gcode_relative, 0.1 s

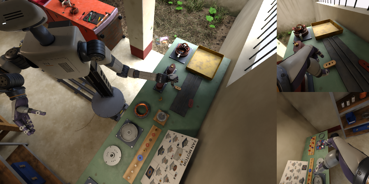R 454 -52 496, 53 73 -43, 66 -67 -33, 96, tips 15 -12 123, 21 106 124, 4 106 125, -13 107 122, -28 104 102. L 128 768 83, 29 38 -88, 79 -61 0, 31, tips 15 -14 125, 15 -76 126, 7 -43 74, -10 -40 66, -22 -40 59. Base. Camera 590 453 1082, -39 -1 -92, 8 100 -5

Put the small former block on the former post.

T2 G91 G1 X1.2 Y3.6 Z-4.3 A0.7 B-0.5 C-0.1 S20.8
T2 M100 (thumb) 0.0 -4.0 0.1
